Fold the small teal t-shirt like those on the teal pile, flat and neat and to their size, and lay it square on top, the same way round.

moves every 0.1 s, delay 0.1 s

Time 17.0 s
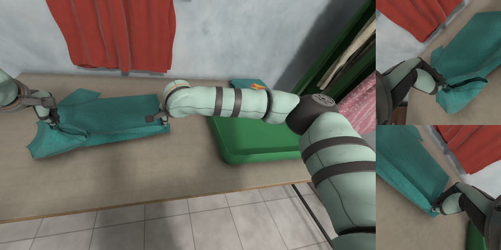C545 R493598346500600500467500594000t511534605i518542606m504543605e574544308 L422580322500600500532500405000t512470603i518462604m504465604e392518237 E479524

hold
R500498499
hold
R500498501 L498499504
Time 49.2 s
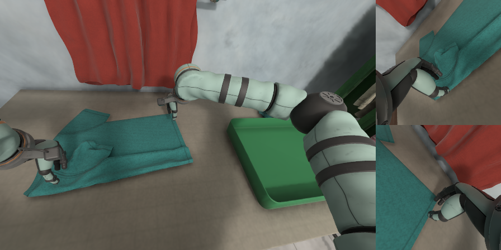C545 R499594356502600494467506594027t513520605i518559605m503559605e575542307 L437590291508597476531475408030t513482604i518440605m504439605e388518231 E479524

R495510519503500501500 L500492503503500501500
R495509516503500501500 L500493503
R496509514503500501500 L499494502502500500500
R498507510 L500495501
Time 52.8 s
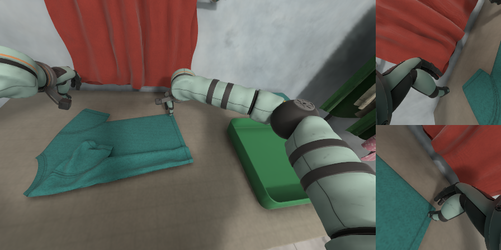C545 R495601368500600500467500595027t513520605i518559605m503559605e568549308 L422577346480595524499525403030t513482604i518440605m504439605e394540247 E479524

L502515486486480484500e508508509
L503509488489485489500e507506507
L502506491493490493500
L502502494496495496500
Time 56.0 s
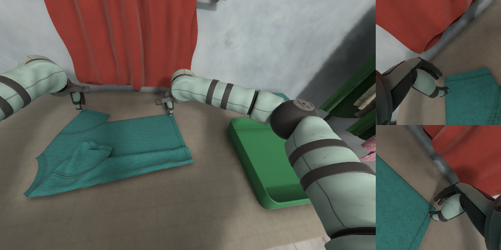C545 R495601368500600500467500595027t513520605i518559605m503559605e568549308 L413600361500600500533500405030t513482604i518440605m504439605e418552264 E479524

hold
L500499497
hold
hold
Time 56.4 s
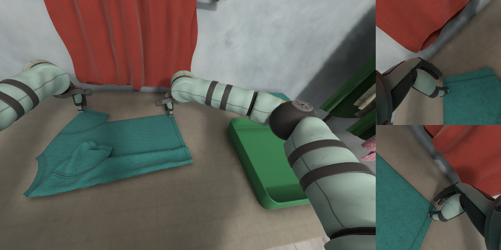C545 R495603368500600500467500595027t513520605i518559605m503559605e568549308 L413603363500600500533500405030t513482604i518440605m504439605e423553266 E479524

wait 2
R500500498 L501500496
R500504498 L501504495
R501507499 L501506495
R501507499 L501506496
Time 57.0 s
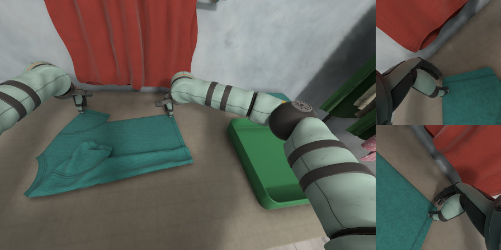C545 R495604368500600500467500595027t513520605i518559605m503559605e567550308 L413604363500600500533500405030t513482604i518440605m504439605e423554266 E479524

R500505499 L501505496
R500502498 L501502495
R500501498
R500502499
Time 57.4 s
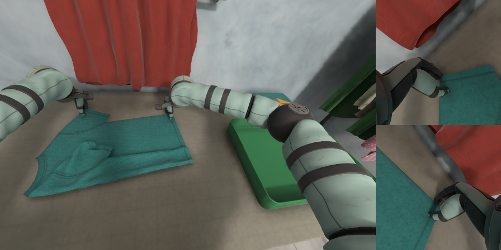C545 R495607369500600500467500595027t512520605i518559605m503559605e567552309 L413607363500600500533500405030t513482604i518440605m504439605e424555267 E479524

R500502499 L501500497
Rt501499500 L501500497
Lt500501501
L500501497t500501501
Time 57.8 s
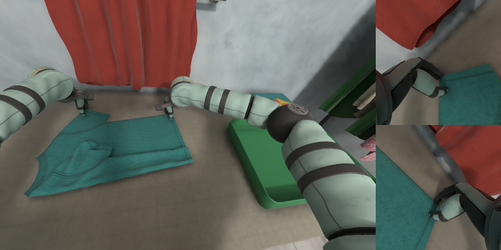C545 R495607369500600500467500594026t512520604i518559605m503559605e567552309 L413607363500600500533500405029t513481604i518440605m504439605e425556267 E479524

Rt501498500
Lt500502501
hold
Rt501499500i499501500
Rt501504500i499498500m500499500
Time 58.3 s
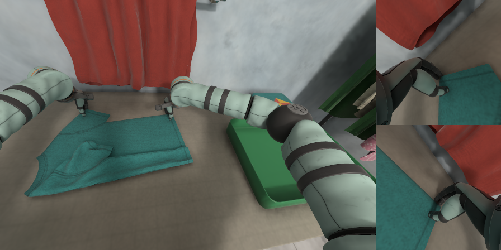C545 R495607369500600500467500594027t512520604i518559605m503559605e567552309 L413607364500600500533500405029t512481605i518440605m504439605e425555268 E479524

R500501499t502515497i499491498m501496499 L501501496t500495500i500505500m500505500
R501501498t503527490i499483495m501491497 L501501495t500494500
R501501497t505536483i500478492m501488496 L501501494i500505500m500505500
R501500497t504528485i500482493m500489496 L501501494t501494500i500505500m500505500
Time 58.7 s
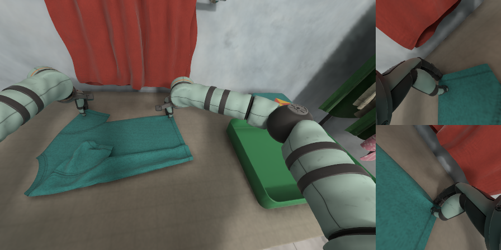C545 R495607368500600500467500594003t514535600i517549602m504554603e567552309 L413607363500600500533500405022t512478605i517444605m504443605e423556267 E479524

R501500496t503521489m500491498 L500501494t501494500i500505500m500505500
R501501496t503520489i497483493m500491498 L501501494i500506500m500505500
R501501496t503520488m500491497 L501501494t500494500i500506500m500505500
R501502495t503520488i495482492m500490497 L501501495t500494500i500506500m500505500
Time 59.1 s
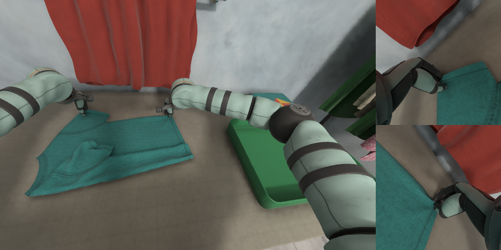C545 R496607367500600500467500595000t515541599i523547603m504549603e568552309 L413607361500600500533500405011t513472605i517449606m504449605e419556265 E479524

R501502495t503521488m500489496 L501502495t500495500i500506500m500505500
R502502496i493483492 L501502494t500494500i500506500m500505500
Rt505521487i497480490m501488495 Lt500494500i500507499m500505500
Rt506521487 Lt500494500i500508498m500506500
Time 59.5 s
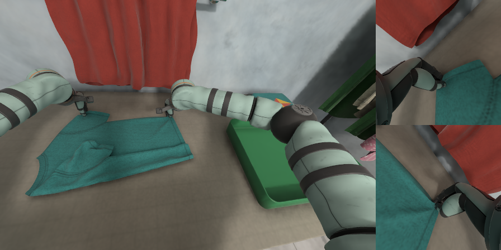C545 R496607366500600500467500594000t511543599i518548604m502549604e569552309 L414607360500600500533500405000t512466605i518453607m504454606e416556264 E479524

Ri498478489m502487494 Lt500493499i500504499m500506499
R501503498t506522486 Lt500497499m500507499
Lt502480493i498516494m500507496
R501502499m502487494 Lt504466484i496525488m501510494
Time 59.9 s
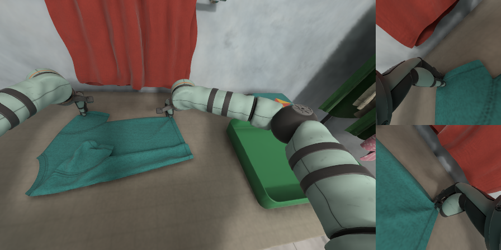C545 R496607366500600501467499595000t512543600i519547604m502549604e569552309 L414607360500600500533500405000t512465606i518455606m503460606e416556264 E479524

Rt506523485 Lt507456473i496532481m502513491
L499501498
Ri498477488m503487494 L499501498m501508495
hold
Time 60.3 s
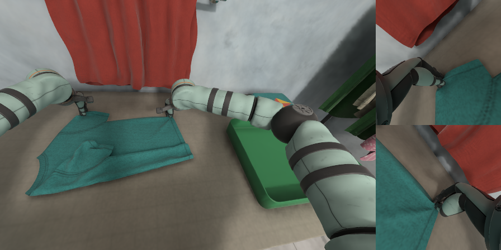C545 R496607366500600500467500594000t512542600i518547605m501548605e570552309 L414607360500600500532500405000t512461605i519456606m504466602e416556264 E479524

Li494530482
Rt506524484m502486493 Lt507461475
Ri498477487 Lt507462475
hold
hold
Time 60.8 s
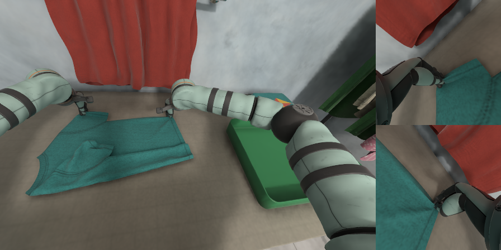C545 R496607366500600500467500594000t511542600i518547605m501548605e570552309 L414607360500600500533500405000t512460604i520457606m504466602e416556264 E479524

hold
hold
R500500498500500500500 L501495496
R501497498 L501489494501500501500
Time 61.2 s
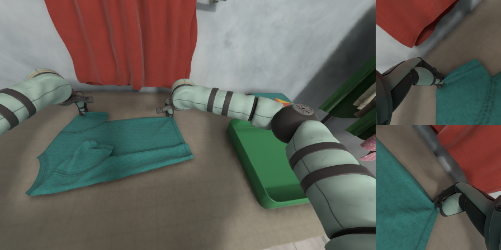C545 R496607366500600500467500594000t511542600i518547605m501548605e570552309 L414607360500600500532500405000t512459604i520457606m504468600e415556263 E479524

R501494497501501501500 L502484493
R501492496 L503481491502500500500t509469479
R501490496502500501500 L503479489502500500500i496522485
R501490496503500501500 L503480488502500501500t508472480
